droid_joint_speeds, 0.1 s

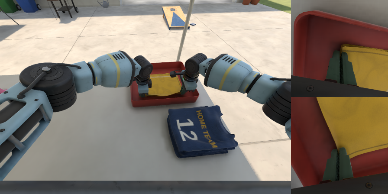R joints 104 28 -89 66 78 -75 -57, 645 -215 33, 12 1 -99, 99 10 12, 3. L joints 111 2 -106 54 89 -70 -29, 622 16 33, 12 1 -99, 99 11 12, 3. Torso joints 408. Base. Head 0 50. Camera 190 0 529, 64 0 -77, 0 -100 0

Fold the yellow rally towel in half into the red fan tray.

[0.00, 0.00, 0.00, 0.00, 0.00, 0.00, 0.00, 0.96, 0.00, 0.00, 0.00, 0.00, 0.00, 0.00, 0.00, 0.97, 0.000, 0.000, 0.000, 0.00, 0.00, 0.00]
